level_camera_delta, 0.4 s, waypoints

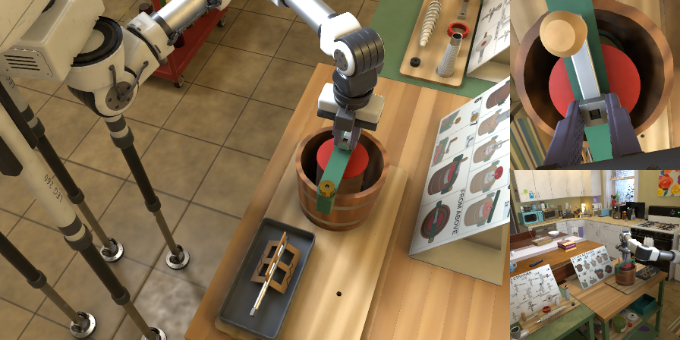R 139 756 618, 0 100 0, 92 0 -38, 22. Camera 987, -4 81 59, 100 5 0

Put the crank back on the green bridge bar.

R500506500500501500524
